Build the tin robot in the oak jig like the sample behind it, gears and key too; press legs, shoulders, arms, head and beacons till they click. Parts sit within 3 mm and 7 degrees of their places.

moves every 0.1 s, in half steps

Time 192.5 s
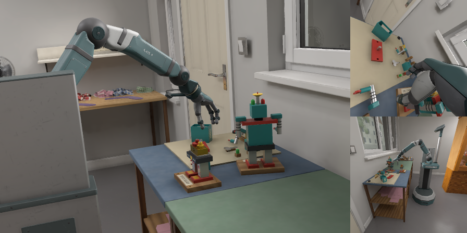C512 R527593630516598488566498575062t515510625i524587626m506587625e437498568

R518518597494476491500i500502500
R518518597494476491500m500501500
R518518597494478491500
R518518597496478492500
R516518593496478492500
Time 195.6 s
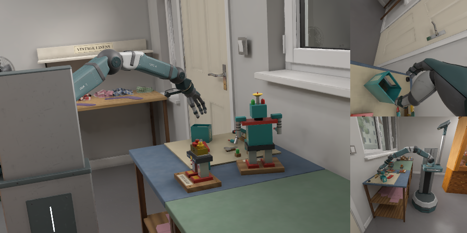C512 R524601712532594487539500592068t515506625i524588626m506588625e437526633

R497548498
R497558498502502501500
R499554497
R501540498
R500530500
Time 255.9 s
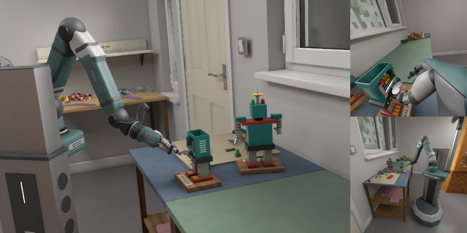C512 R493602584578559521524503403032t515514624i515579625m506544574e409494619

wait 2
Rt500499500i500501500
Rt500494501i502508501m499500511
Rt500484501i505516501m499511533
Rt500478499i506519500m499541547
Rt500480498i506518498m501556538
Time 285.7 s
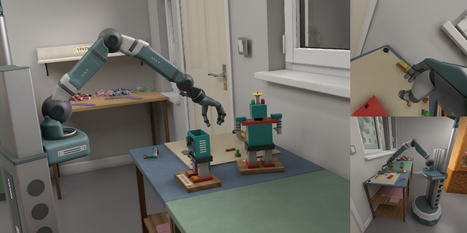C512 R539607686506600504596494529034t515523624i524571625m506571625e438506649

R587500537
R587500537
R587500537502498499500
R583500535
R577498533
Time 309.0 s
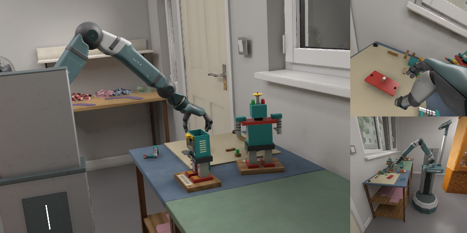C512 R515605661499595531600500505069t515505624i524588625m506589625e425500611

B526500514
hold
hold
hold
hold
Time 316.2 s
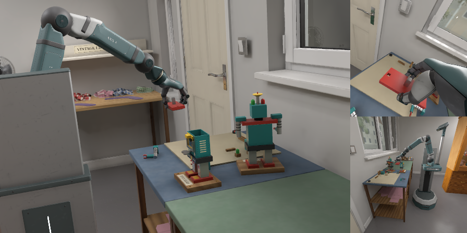C512 R496576651497596529596495527048t515515625i524578625m507578625e407487582

B433501499
Rt501517497 B433500500
B433500501
B435500500
B438500499
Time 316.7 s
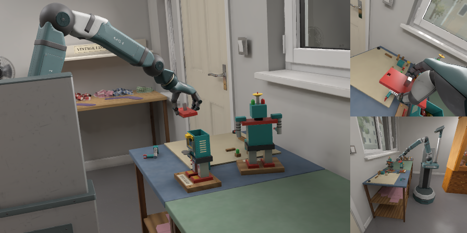C512 R506576616497595530596495527048t515515624i524578625m507578625e417487547

B443500500
B449500500
B457500500
B465500500
B475500500
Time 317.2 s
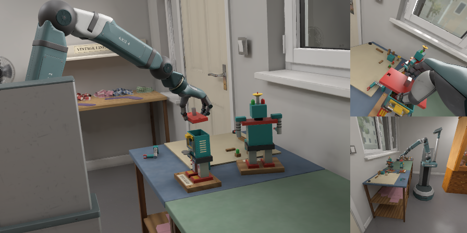C512 R513576592497595530596495527048t515515624i524578625m507578625e424487522

B485500500
hold
hold
hold
hold
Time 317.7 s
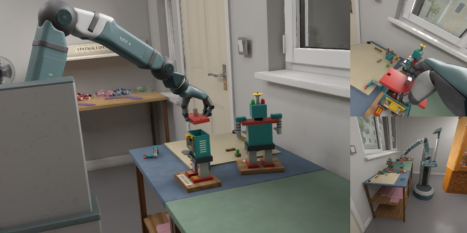C512 R514576590497596529596495527048t515515624i524578625m507578625e425487518

hold
hold
R503520499 B500500500
R507540497499500502500
R506544499
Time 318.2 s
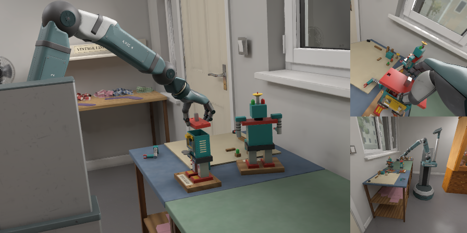C512 R515581590496596529596496526048t515515624i524578625m507578625e428488520

R503532499
R499520497
R501510498500500500500
R500506500
R500506500
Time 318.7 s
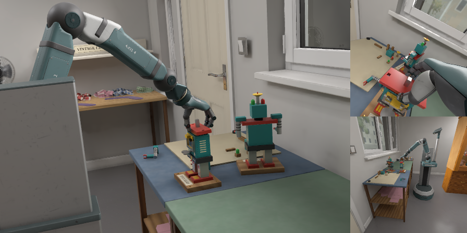C512 R515586590496596529596496526048t515515624i524578625m507578625e430489521

R499504502
R499502504
hold
R498500503
hold
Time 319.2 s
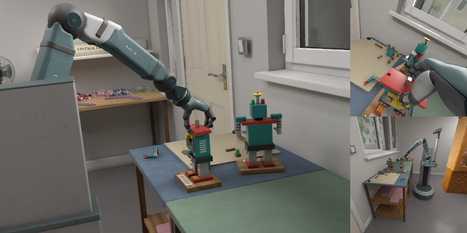C512 R515586591496596529596496527048t515515624i524578625m507578625e430489522

R497500501
R496500499500500500500
R497500498
R497500498
R497500498
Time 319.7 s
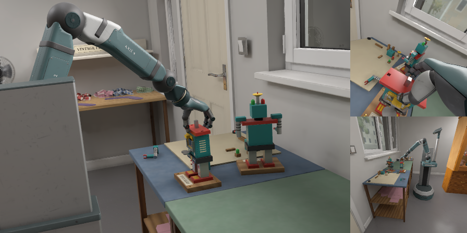C512 R514586590496596529596496527048t515515624i524578625m507578625e430489522

hold
R500502500
hold
hold
R503500499
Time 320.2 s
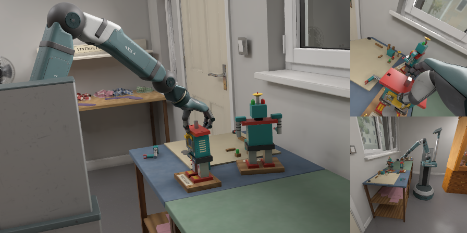C512 R514587590496596529596496527048t515515624i524578625m507578625e430489522

hold
Rt502517497m499492498
hold
hold
Rt501509499i500496499m500496499
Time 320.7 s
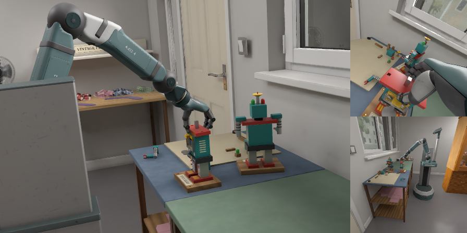C512 R514587590496596529596496527048t515515624i524578625m506578625e430489522

Rt499500500i501500500m501500500
Rt500498500i500502500m500502500
Rt500496500i500504500m500504500
Rt500495500i499506500m500506500
hold
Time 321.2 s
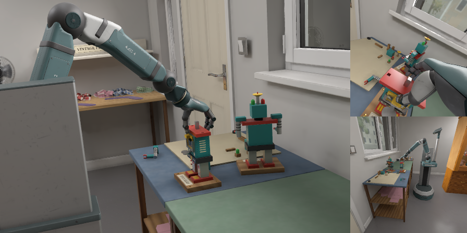C512 R514587590496596529596496527058t515510624i524584625m506584625e430489522

Rt500498500i500502500m500502500
hold
R500488500
R500470500
R500460500
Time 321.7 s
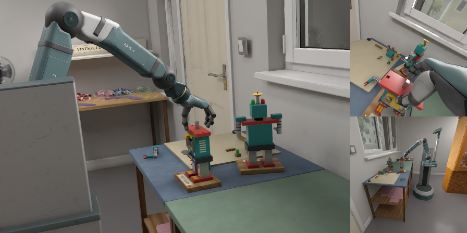C512 R514583590496596529596496527061t515509624i524585625m506585625e429488521

R500462500
R500472500
hold
R500498500
hold
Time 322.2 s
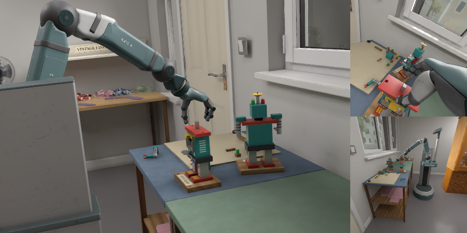C512 R514578590496596529596496527061t515509624i524585625m506585625e426487519

hold
R501500470498502496500t500511500i500488500m500488500
R504500437496504495500t501515499i499493500m500493499
R507498415495506494500t500504500i500497500m500497500
R508500404493508493500t500503500i500496500m500496500
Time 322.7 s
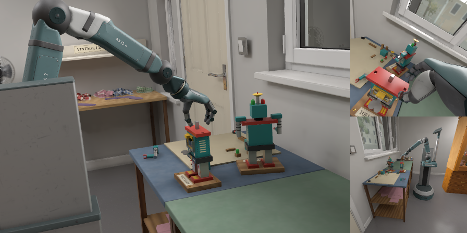C512 R515578576501597526597493523044t516519624i524578626m506578625e423485515

R509502397493508493500t501514497i499490498m500491498
R509500397492510494500t503537488i498479495m499481494
R510500396490510493500t500506499i500496499m500497499
R510500396490510493500t499487503i501506502m500505503
R509500395489512495500t498478506
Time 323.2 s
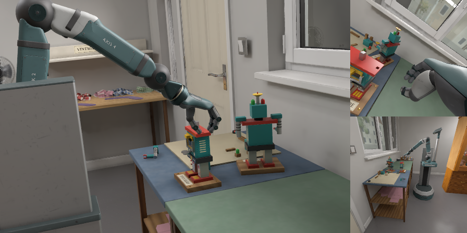C512 R517578549509598518598488515027t516528623i523570625m506571625e416483507

R509500395489512495500
R510502396489512495500
R510502396489514495500
R510500393489514495500
R510500393488514497500
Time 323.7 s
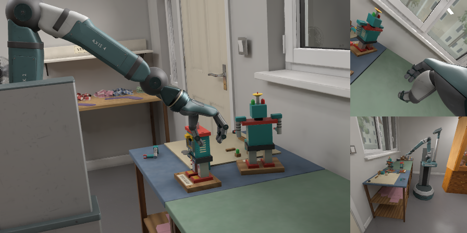C512 R520579521515599508599484504037t515521624i524573626m506573626e411482503

R509500397488514497500
R509500405489512498500
R507500422491510499500
R505502443494508498500
R503502468
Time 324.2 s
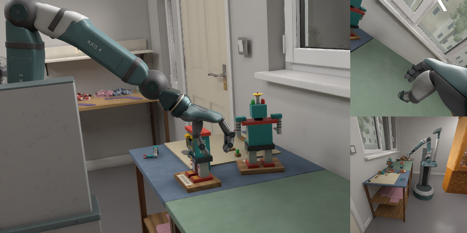C512 R522579502517598499598483496037t515521624i524573626m506573626e411482502

R502500487
hold
hold
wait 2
B501500500
B506500500
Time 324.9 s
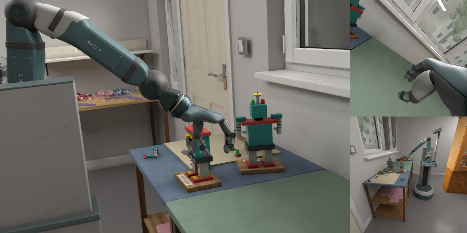C512 R522579501517598499598483496037t515521624i524573626m506573626e411482502

B512500500
B518500500
B524500501
B530500501
B536500501
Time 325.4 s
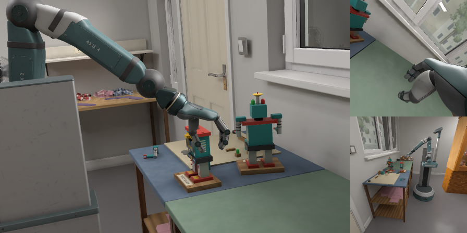C512 R519579511517598499598483496037t515521624i524573626m506573626e408482512

B541500501
B546500502
B550500502
B555500501
B559500501
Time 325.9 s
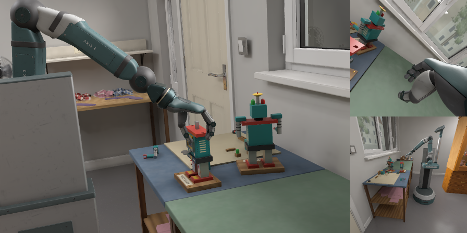C512 R511579537517598499598483497037t515521624i524573626m506573626e401482537

B562500501
B565500502
B568500502
B570500502
B572500502
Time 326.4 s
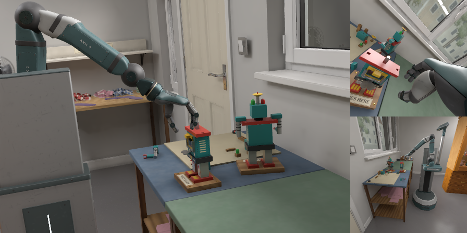C512 R501579572517598499598483497037t515521624i524573626m506573626e391482572

B573500502
B573500502
B573500501
B573500501
B572500502
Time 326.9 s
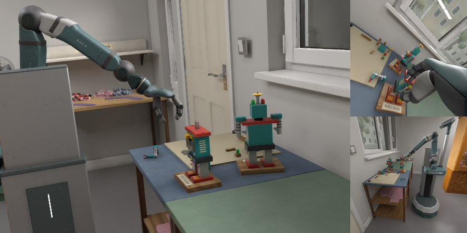C512 R489579611517598499598483498037t515521624i524573626m506573626e379482610

B569500502
B567500502
B565500501
B562500501
B558500501
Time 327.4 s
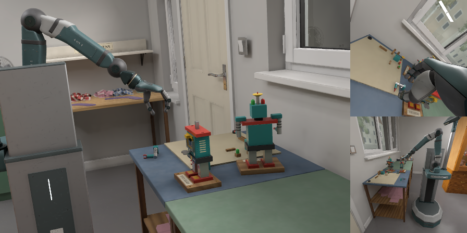C512 R478579646517598499598483498037t515521624i524573626m506573626e368482645

B554500502
B550500502
B546500501
B541500501
B535500501
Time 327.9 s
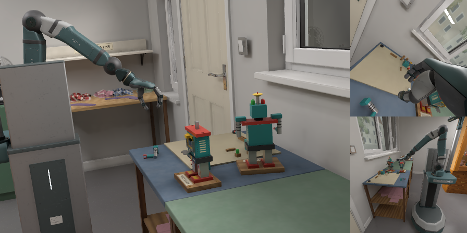C512 R470579672517598499598483499037t515521624i524573626m506573626e360482671

B529500501
B523500500
B517500500
B511500500
hold
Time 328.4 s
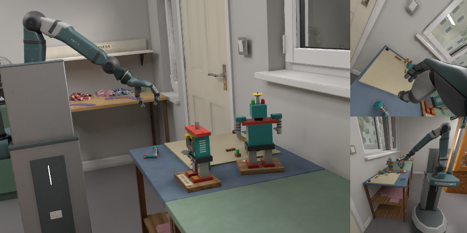C512 R467579684517598499598483499037t515521624i524573626m506573626e356482682

hold
hold
hold
hold
R502532497
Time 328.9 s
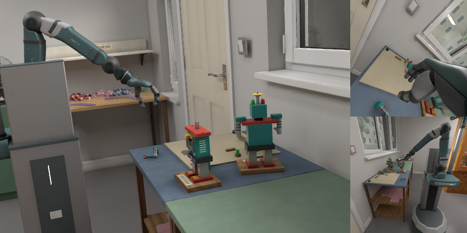C512 R467579684517598499598483499037t515521624i524573626m506573626e356482682

R505566494500502500500
R509588491
R510596490500502500500
R508600489500502500500
R507596490500502500500
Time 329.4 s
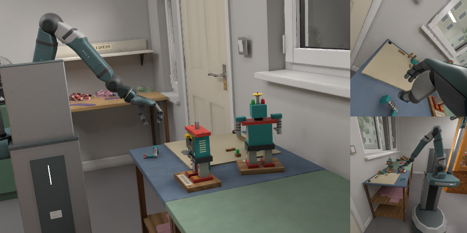C512 R469602681517599499598483497037t515521624i524573626m506573626e376487681

R505574494
R502550494
R501526496
hold
R500500500
